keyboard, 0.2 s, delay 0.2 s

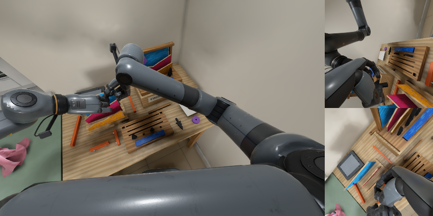R -236 401 319, -84 43 -33, 29 88 39, 0, tips 15 37 123, 24 55 124, 6 45 64, -14 42 57. L -254 425 271, 3 84 54, -100 7 -6, 8, tips 17 -29 108, 25 -64 109, 6 -44 74, -13 -41 66. Base. Head -4 57. Camera 639, 0 84 54, 100 0 0

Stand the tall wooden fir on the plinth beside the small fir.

R> d4 r23 w3 i2 q1 j1 thumb 1 -1 0 index -1 -1 -1 L> a12 f4 s8 k1 q7 l4
